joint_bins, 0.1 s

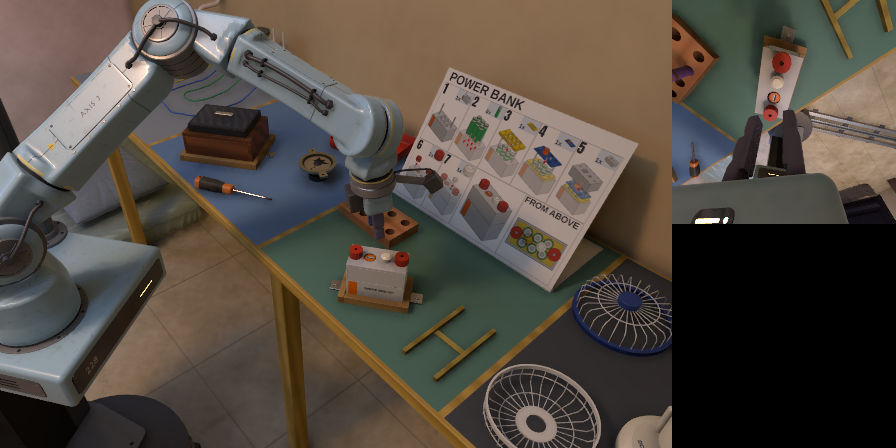R joints -53 52 -64 87 31 79 112, 618 186 165, 12 6 -99, 45 -89 0, 25. Torso joints 500. Base. Camera 706 -487 725, -18 76 -63, 97 23 0

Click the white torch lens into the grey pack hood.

120 119 125 145 144 110 122 89 128 128 128 128
